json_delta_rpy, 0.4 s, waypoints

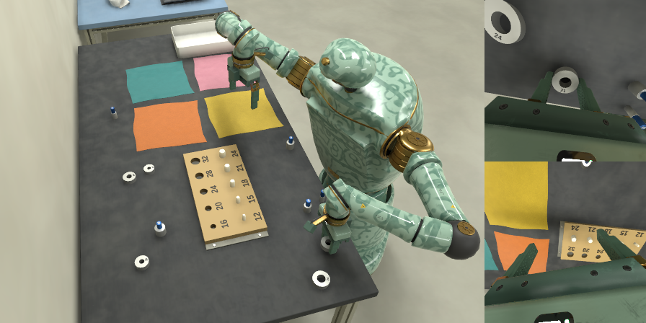R 421 -220 234, 0 0 -100, 0 100 0, 110. L 454 264 24, -1 0 -100, -33 -94 0, 44. Base. Camera 1055 689 1078, -40 -57 -72, -82 57 0

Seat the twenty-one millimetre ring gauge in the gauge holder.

{"right": {"position": {"x": -0.2, "y": -0.2, "z": 0.1}, "rotation": {"roll": 0.0, "pitch": -0.1, "yaw": 0.0}}, "left": {"position": {"x": 2.5, "y": -10.1, "z": 66.6}, "rotation": {"roll": 0.0, "pitch": 0.1, "yaw": 0.0}, "grip": 0.31}}
